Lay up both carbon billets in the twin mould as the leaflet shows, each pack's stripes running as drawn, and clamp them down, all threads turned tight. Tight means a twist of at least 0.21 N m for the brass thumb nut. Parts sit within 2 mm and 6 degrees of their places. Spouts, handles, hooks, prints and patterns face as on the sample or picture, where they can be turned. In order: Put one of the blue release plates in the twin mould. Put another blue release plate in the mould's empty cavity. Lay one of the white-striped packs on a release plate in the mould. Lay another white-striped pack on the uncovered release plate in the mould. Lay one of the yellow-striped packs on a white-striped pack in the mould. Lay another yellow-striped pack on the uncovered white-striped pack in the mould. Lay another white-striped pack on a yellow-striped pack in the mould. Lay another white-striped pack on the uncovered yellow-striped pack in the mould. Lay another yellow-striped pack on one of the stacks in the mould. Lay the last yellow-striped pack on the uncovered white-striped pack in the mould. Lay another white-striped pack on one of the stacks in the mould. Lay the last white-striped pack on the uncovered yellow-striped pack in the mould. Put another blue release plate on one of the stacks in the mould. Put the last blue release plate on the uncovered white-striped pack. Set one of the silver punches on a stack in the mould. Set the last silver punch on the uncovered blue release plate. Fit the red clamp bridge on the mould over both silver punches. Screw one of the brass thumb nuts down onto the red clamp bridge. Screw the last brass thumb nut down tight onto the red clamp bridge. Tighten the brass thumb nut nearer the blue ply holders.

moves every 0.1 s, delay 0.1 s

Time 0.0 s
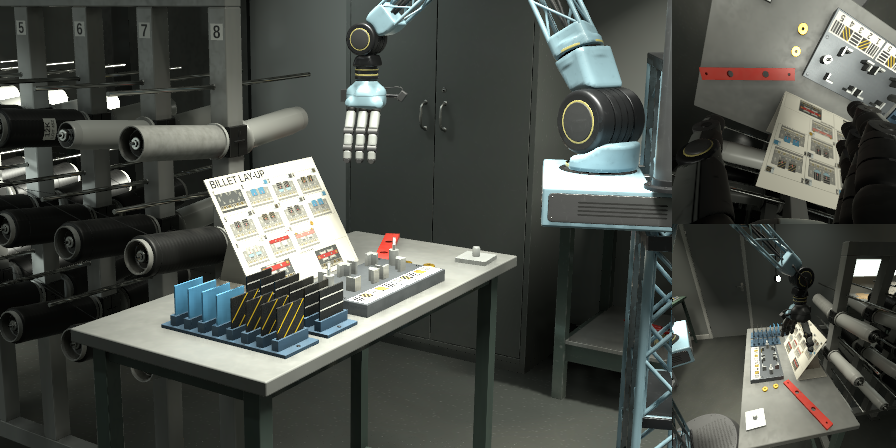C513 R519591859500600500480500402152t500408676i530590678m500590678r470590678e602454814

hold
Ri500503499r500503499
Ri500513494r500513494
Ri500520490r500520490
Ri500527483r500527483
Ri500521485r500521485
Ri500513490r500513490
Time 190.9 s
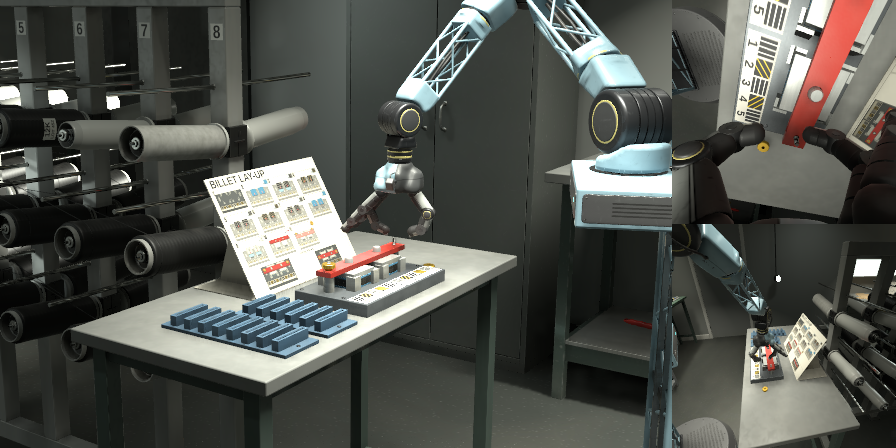C513 R542635820499600499408500540045t500465658i530625657m500533660r470623659e621483849

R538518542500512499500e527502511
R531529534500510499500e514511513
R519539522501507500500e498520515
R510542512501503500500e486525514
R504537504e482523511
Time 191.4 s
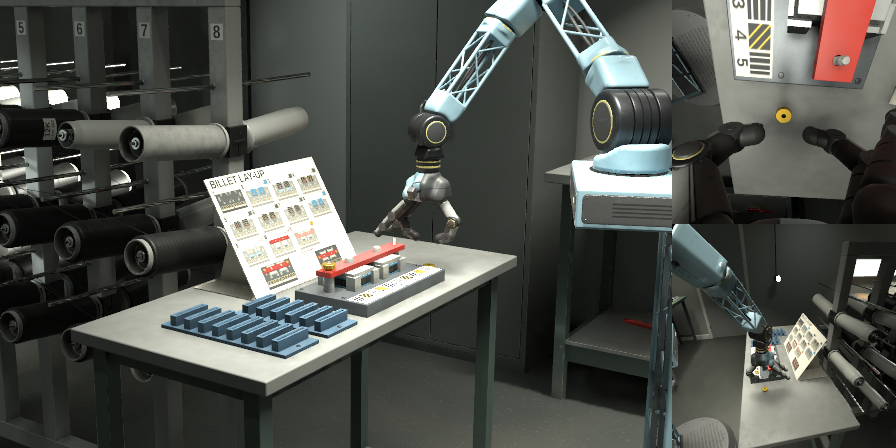C513 R558649837500600500417500556045t500465658i530625657m500533660r470623659e627490856

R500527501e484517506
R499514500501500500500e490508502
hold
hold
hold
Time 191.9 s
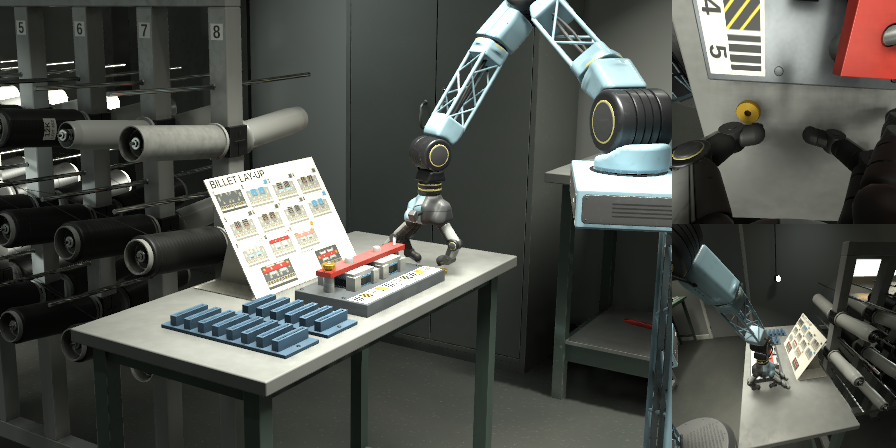C513 R558659838500600500417500556045t500465658i530625657m500533660r470623659e623495858

R508496489500505500500
R515494479500511500500
R517498475500512500500e494487490
R514504478500510500500e492495494
R508505487500506500500
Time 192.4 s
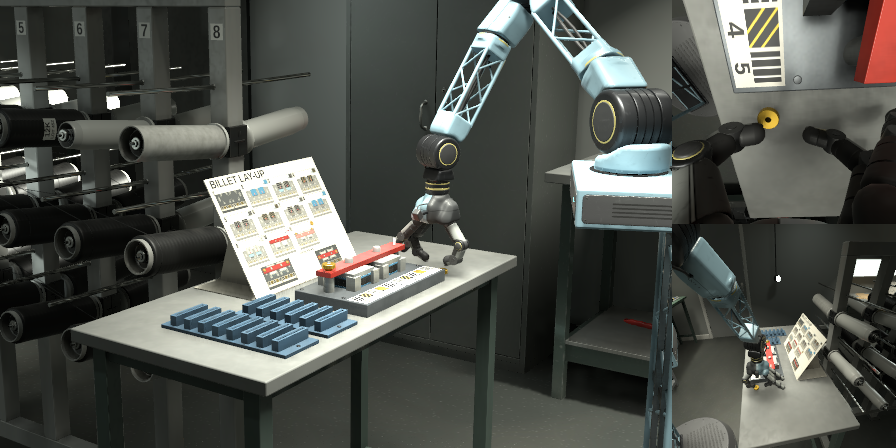C513 R564658830500600500425500567045t500465658i530625657m500533660r470623659e620490854

R503502495
hold
hold
hold
hold
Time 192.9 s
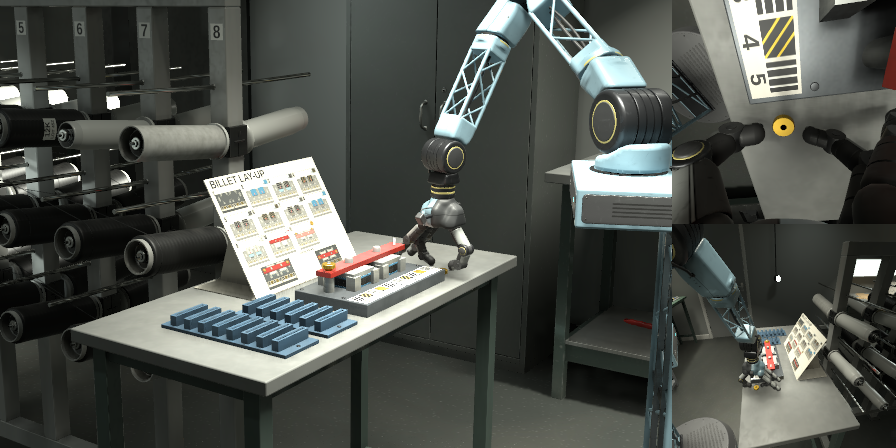C513 R565659828500600500428500569045t500465658i530625657m500533660r470623659e620490854

R500504500t500501500m500497500r500502498
R500508501500501500500t500504500m500493500
R500511500t500508500m500490500
R500511500t500510500m500489500
R500509500t500511500m500495500
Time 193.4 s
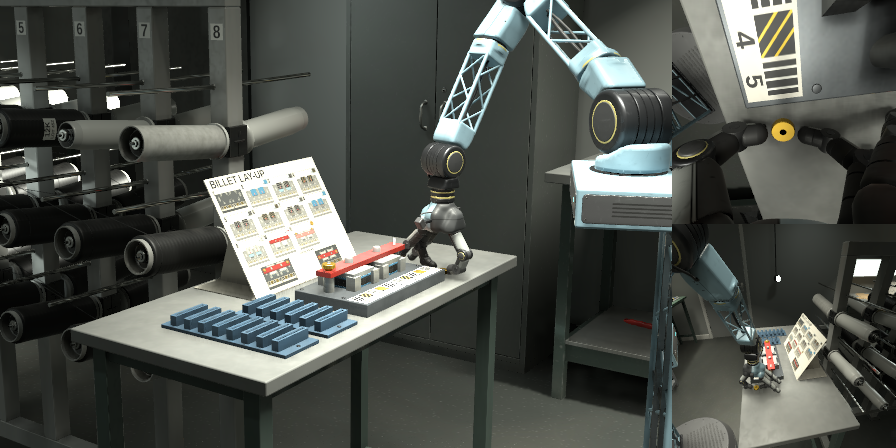C513 R565664828500600500429500570027t500473658i530625657m500523660r470622660e617493855

R500506500t500504500m500499500
Rt500501498i500497502m500491496r500501499
Rt500506496i500493506m500481491r500498502
Rt500511493i500493506m500475486r500494505
Ri500492506m500477488r500492506
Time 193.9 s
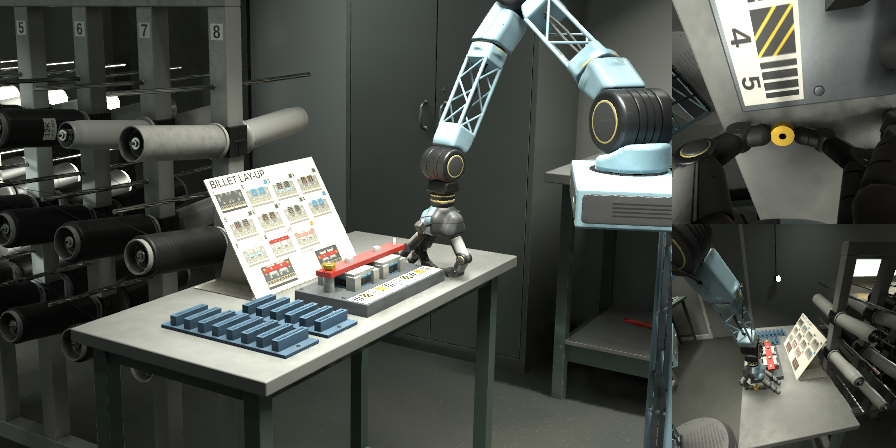C513 R565664828500600500429500570024t500473656i530621660m500520658r470620661e616494855

R500500499t500515494i500492506m500476488r500490507
R500490499i500492506e507494499
R501477499i500492506r500492506e514485495
R500462499i500492505r500492505e522473489
R499453499499499499500t500513494i500492505m500477487r500492505e528467484
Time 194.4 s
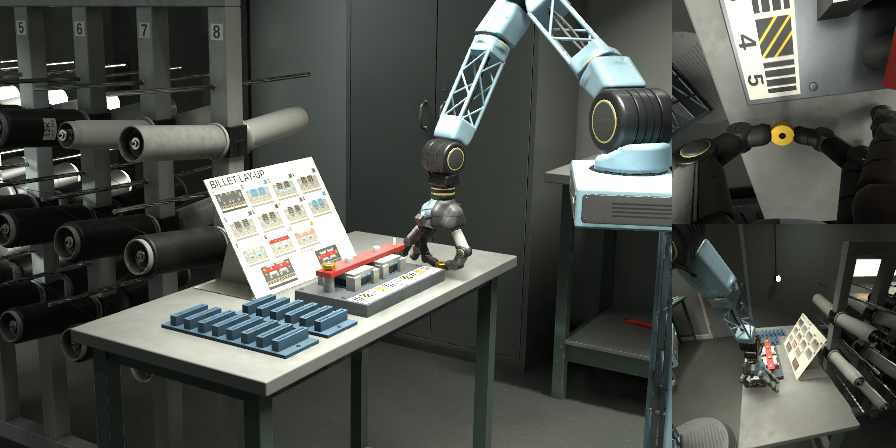C513 R565655828500600500429499570023t500474657i530611668m500520660r470610669e621487852

R492449498499495499500i500492505r500492505e528470484
R482451497499489499500i500492505m500478488r500492504e522478488
R465462497499480500500t500512495i500492505e507495498
R451476496499473500500i500494503m500479489r500496502e492512508
R445490495499470499500r500496502e479525514
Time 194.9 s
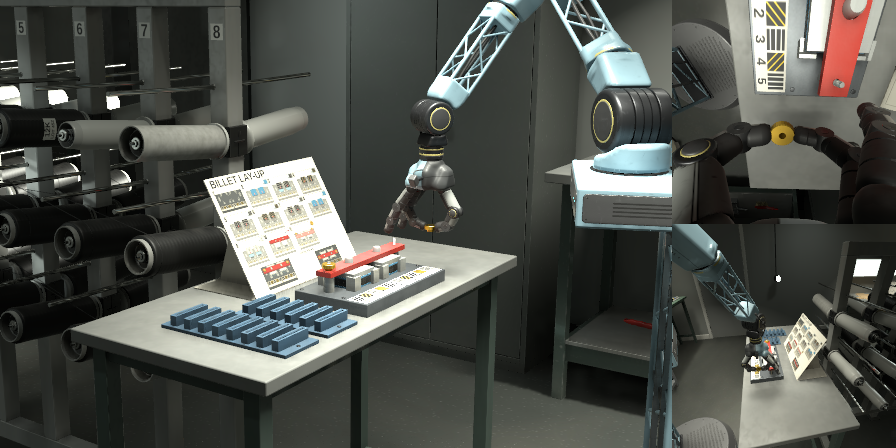C513 R552634827500600500413500548023t500474657i530599675m500520660r470599675e628479848

R449500495500471500500e473529514
R463509496500479500500i500498501e475525511
R478512498500488501500e482519508
R491509500500495501500
R498503501
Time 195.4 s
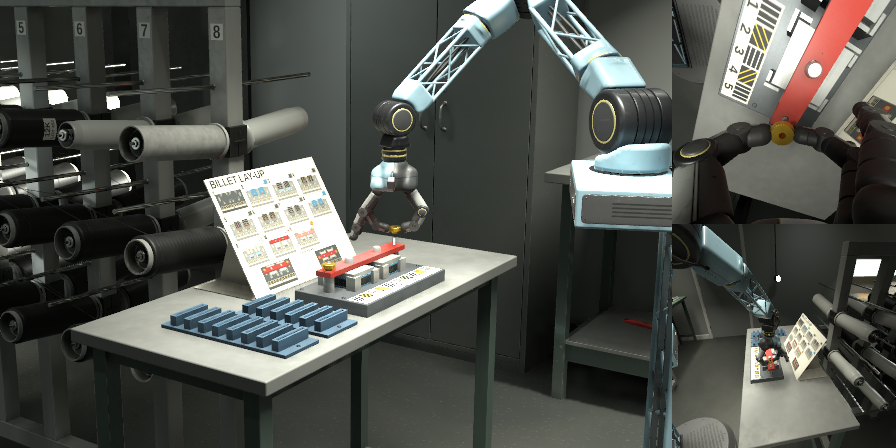C513 R535637825501600500402501517023t500474657i530596676m500520660r470596676e618491854

hold
hold
R500500500
R500502500
R500505500
R499506500500500501500
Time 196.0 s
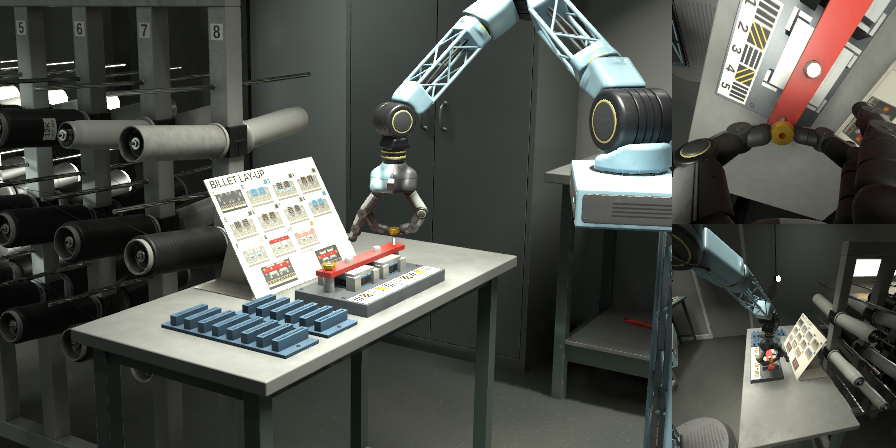C513 R535638825500600500402500518023t500474657i530596676m500520660r470596676e617492854

R500505500
R500504500
R500504499
R499505499
R500505500
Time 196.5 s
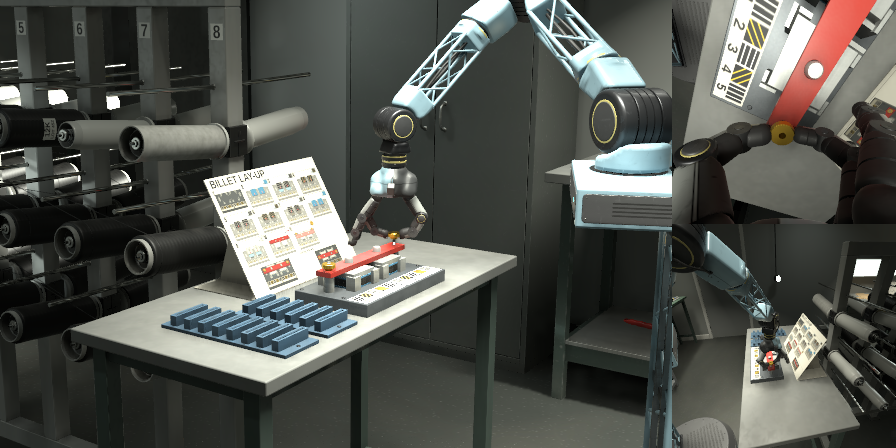C513 R535640825499600500402499518023t500474657i530596676m500520660r470596676e616493854

R500505500
R500505500
R500504500
hold
hold
